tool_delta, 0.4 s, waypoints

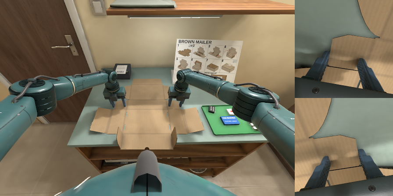R 165 548 494, -6 100 1, 100 6 0, 56. L -169 547 490, 7 100 1, 100 -7 0, 56. Base. Head 0 45. Camera 562, 0 71 71, 100 0 0

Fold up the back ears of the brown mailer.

R498496501502500500499 L500503499499500500499 B500500500 E499500
